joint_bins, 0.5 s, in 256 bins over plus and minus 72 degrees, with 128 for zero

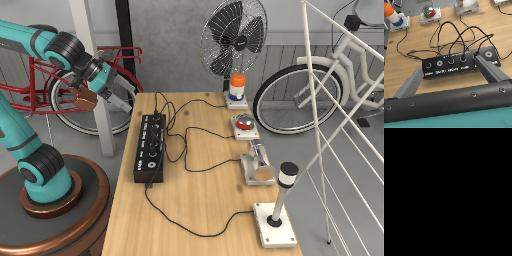R joints 13 -31 125 25 46 144, 493 -31 203, 70 15 -70, 21 -98 0, 110. Camera 802 -805 688, -11 80 -60, 99 14 1

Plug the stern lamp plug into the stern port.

done
